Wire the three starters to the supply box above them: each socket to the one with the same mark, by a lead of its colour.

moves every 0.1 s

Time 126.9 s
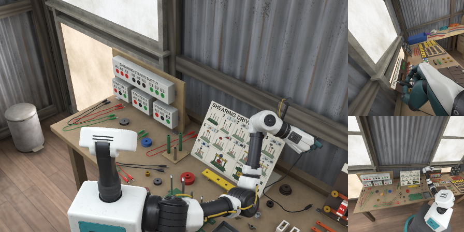C536 R632716512570557542552499415002t517534606i519557608m507545563r490543556l478542551e560754471

R498466497503503495500
R498467496503503496500
R498467496502503496500
R498467497502503496500
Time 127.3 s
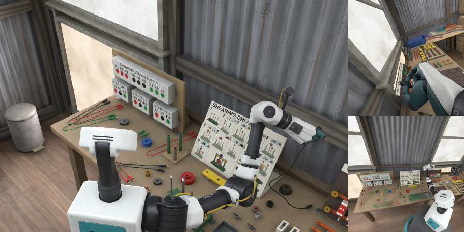C536 R632703511575552541549499413002t517534606i519557608m507545563r490543556l478542551e559748478

R498467497502503496500
R498467497502503496500
R498467497502502496500
R498467497502502496500
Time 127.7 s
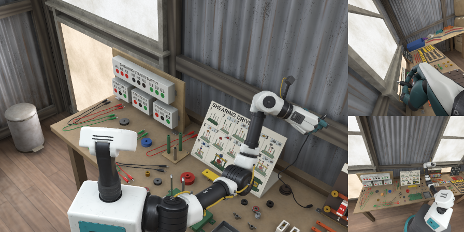C536 R632690510579547540545499411002t517534606i519557608m507545563r490543556l478542551e556739484

R498467497502502496500
R498467496502503496500
R497467496502503496500
R497466496502502496500
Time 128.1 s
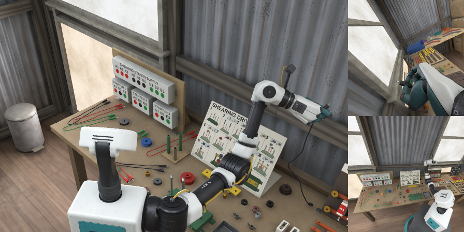C536 R632679509582542538542499409002t517534606i519557608m507545563r490543556l478542551e554730489

R495458495502503495500
R493449494503504494500
R490446492503505493500
R488447491503505493500
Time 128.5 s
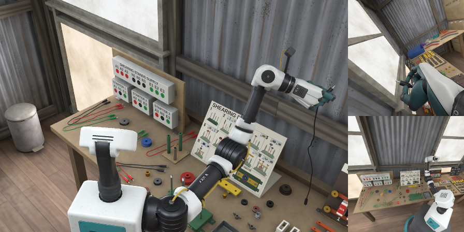C536 R629658506588534534536499407002t517534606i519557608m507545563r490543556l478542551e549716493

R488450491502505494500t501504498
R488452490502504494500t502505498i501494497
R489461492502504495500t502506497i501493496
R492470493502503496500t501507497i501492496
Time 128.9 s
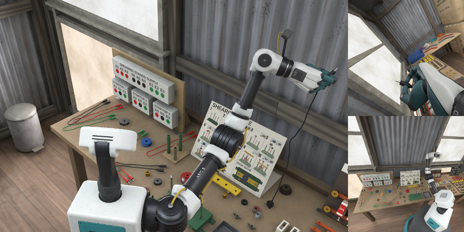C536 R626642503591527530531499405002t518534606i519557608m507545563r490543556l478542551e545701494

R495483497t501508496i502492495
Rt501510495i502491495
hold
Rt501506497i500494497
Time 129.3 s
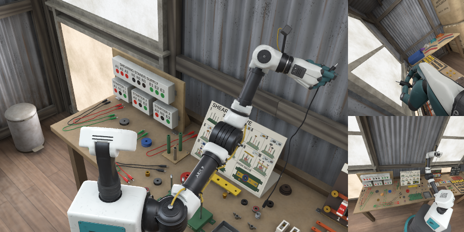C536 R625638503592526529530500405002t518535606i519557607m507545563r490543556l478542551e543697494

Rt501503499i500496498
hold
hold
R498499498t500504498
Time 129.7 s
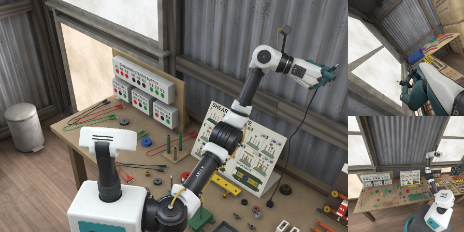C536 R625638503592526529530500405002t518534606i519557608m507545563r490543556l478542551e543698494

hold
hold
R498498498
hold
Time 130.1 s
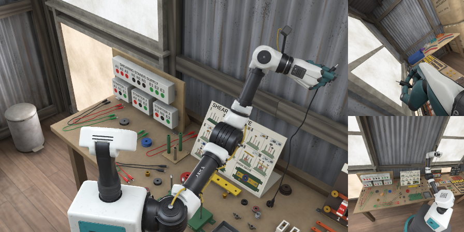C536 R625639503592526529530500405002t518534606i519557608m507545563r490543556l478542551e543698494

hold
hold
hold
hold
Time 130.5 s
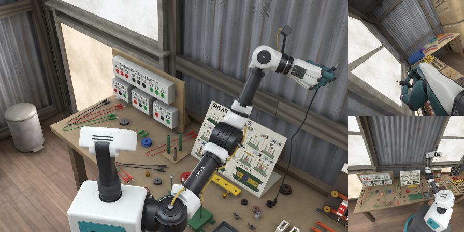C536 R625639503592526529530500405002t518534606i519557608m507545563r490543556l478542551e543698494

hold
hold
hold
hold
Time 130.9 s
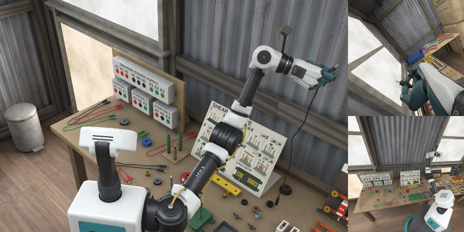C536 R625639503592526529530500405002t518534606i519557608m507545563r490543556l478542551e543698494

hold
hold
hold
hold
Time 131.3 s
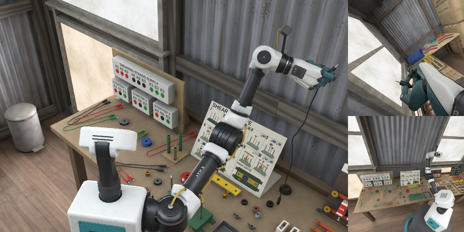C536 R625639503592526529530500405002t518534606i519557608m507545563r490543556l478542551e543698494

hold
hold
hold
hold
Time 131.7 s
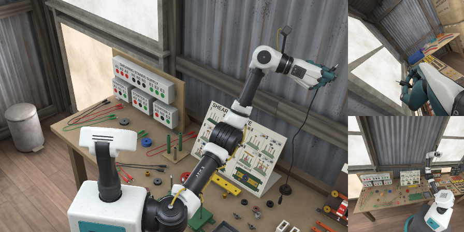C536 R625639503592526529530500405002t518534606i519557608m507545563r490543556l478542551e543698494

hold
hold
hold
hold
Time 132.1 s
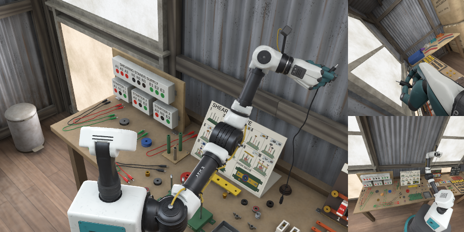C536 R625639503592526529530500405002t518534606i519557608m507545563r490543556l478542551e543698494

hold
hold
hold
hold
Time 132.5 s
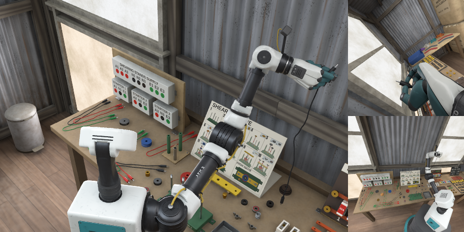C536 R625639503592526529530500405002t518534606i519557608m507545563r490543556l478542551e543698494

hold
hold
hold
hold
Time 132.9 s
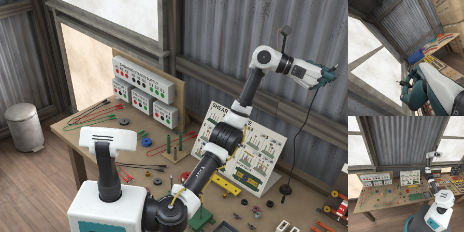C536 R625639503592526529530500405002t518534606i519557608m507545563r490543556l478542551e543698494

hold
hold
hold
hold
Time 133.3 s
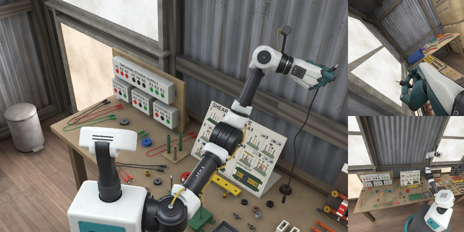C536 R625639503592526529530500405002t518534606i519557608m507545563r490543556l478542551e543698494

hold
hold
hold
hold
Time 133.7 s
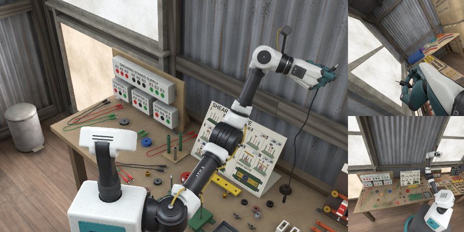C536 R625639503592526529530500405002t518534606i519557608m507545563r490543556l478542551e543698494

hold
hold
hold
hold
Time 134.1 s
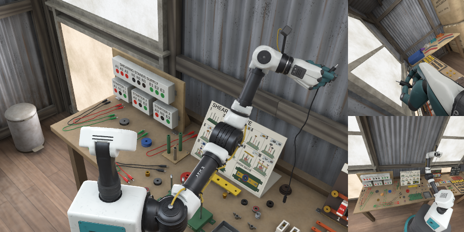C536 R625639503592526529530500405002t518534606i519557608m507545563r490543556l478542551e543698494

hold
hold
hold
hold
hold
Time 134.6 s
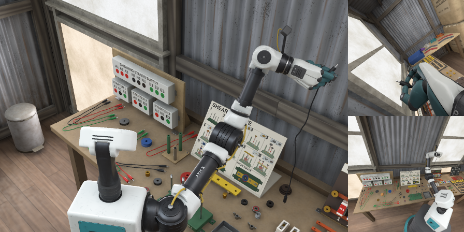C536 R625639503592526529530500405002t518534606i519557608m507545563r490543556l478542551e543698494

hold
R498496498
R498490497e501492498
R497482497e500484496
R497473497e499475495
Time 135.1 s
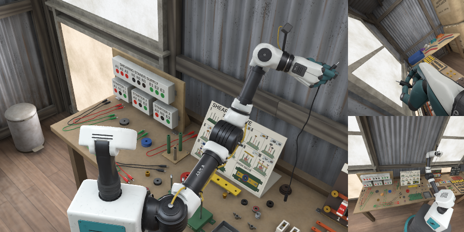C536 R625636502592526529530500405002t518534606i519557608m507545563r490543556l478542551e543694493

R497470498e499470494
R498471499e499470495
R498476500e500475496
R499480501e501480497
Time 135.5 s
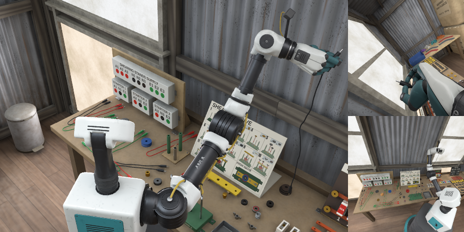C536 R625624502592526529530500405002t518534606i519557608m507545563r490543556l478542551e542683491

R499480501e501480497
R499483501e502484498
R498491500e503493500
hold
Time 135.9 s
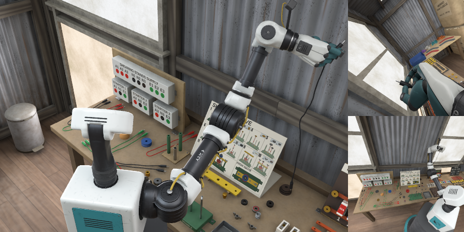C536 R625618503592526529530500405002t518534606i519557608m507545563r490543556l478542551e542676491

hold
hold
hold
hold
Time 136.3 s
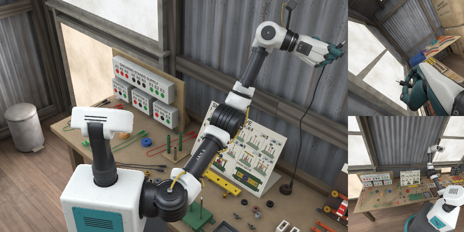C536 R625619503592526529530500405002t518534606i519557608m507545563r490543556l478542551e542677491

hold
hold
B501502500
B503506499
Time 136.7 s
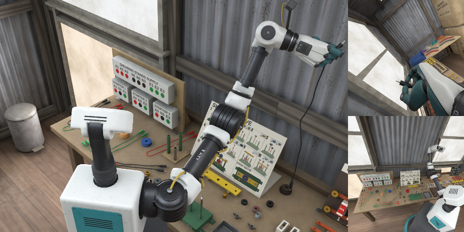C536 R625619502592526529530500405002t518534606i519557608m507545563r490543556l478542551e542677491

B505511497
R495497501 B507516496
B508520495
B510524495
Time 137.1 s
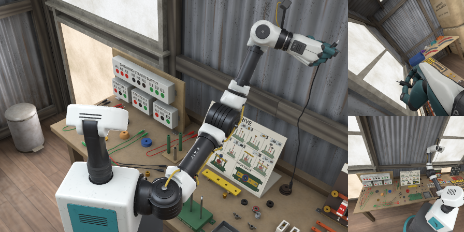C536 R620619504592526528529500404002t518534606i519557608m507545563r490543556l478542551e537677494

B512528494
B515532493
B516536491
B518540490
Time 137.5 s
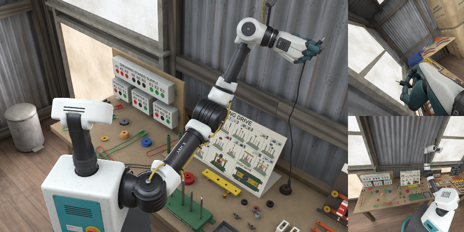C536 R610619509593526526527500404002t518534606i519557608m507545563r490543556l478542551e527677500

B519544490
B521548489
B522551488
B524554487
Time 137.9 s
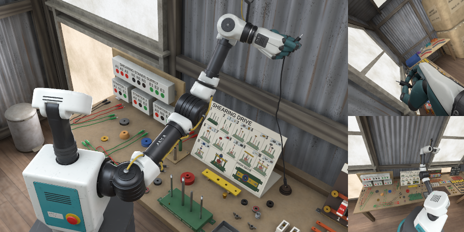C536 R595619515594526523524500403002t518534606i519557608m507545563r490543556l478542551e511677509

B525556487
B526559486
B528562485
B528563485
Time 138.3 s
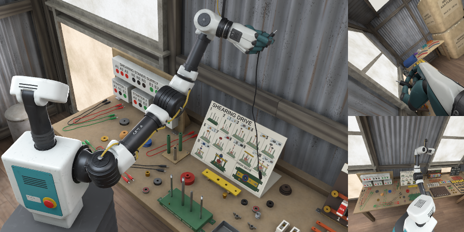C536 R576619524595526519520500402002t518534606i519557608m507545563r490543556l478542551e492677522

B529566485
B530567485
B531570484
B531570483
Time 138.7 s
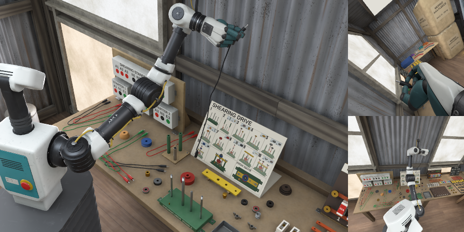C536 R557619534595526516516500401002t518534606i519557608m507545563r490543556l478542551e471677537

B531570483
B532571484
B532572484
B532572483
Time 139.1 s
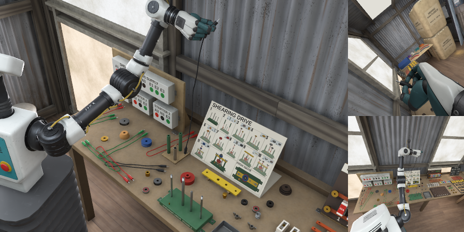C536 R532619549596526510511500401002t518534606i519557608m507545563r490543556l478542551e449677554

B532571483
B532571483
B531570484
B531570484
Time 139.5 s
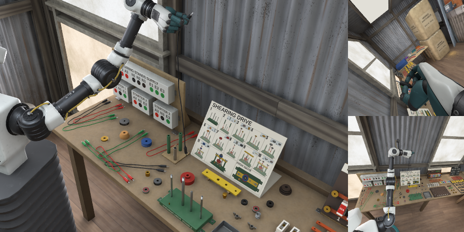C536 R511619563596526506506500400002t518534606i519557608m507545563r490543556l478542551e428677572

B531567484
Rt499504497 B530566484
B529564485
B528563485
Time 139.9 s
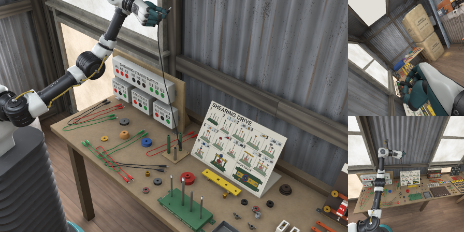C536 R492619577597526501501500400002t517535605i519557608m507545563r490543556l478542551e409677590

B527561486
B525557487
B524555487
B523552488
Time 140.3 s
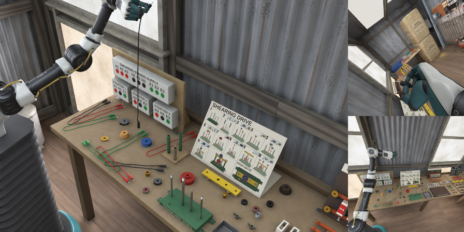C536 R475618590597526497497500400002t517535605i519557608m507545563r490543556l478542551e393677606

B521548489
B520545489
B518541490
B517538491
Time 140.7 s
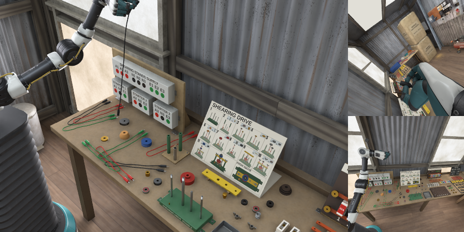C536 R463618601596526494494500400002t517535605i519557608m507545563r490543556l478542551e382677619

B515535492
B513530493
B511526494
B509521495
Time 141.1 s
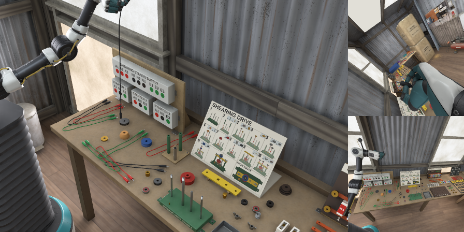C536 R454618609596526492492500400002t517535605i519557608m507545563r490543556l478542551e374677629

B507517496
B506512497
B504509498
hold
